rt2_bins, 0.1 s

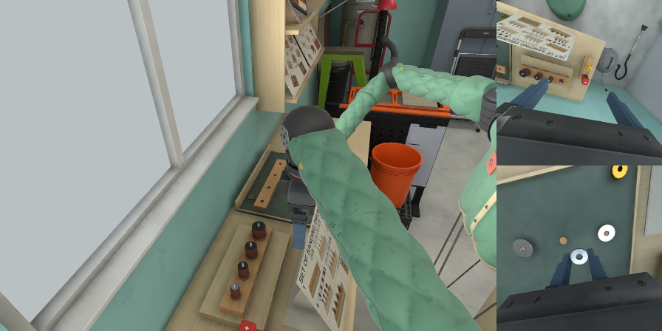R 607 -341 93, 0 0 -100, 6 100 0, 31. L 619 315 584, 0 0 -100, 0 100 0, 110. Base. Camera 581 770 1058, 25 -77 -59, -96 -26 -6

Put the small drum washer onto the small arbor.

0 135 141 141 128 128 128 201 128 128 128 128 128 128 0 128 128 128
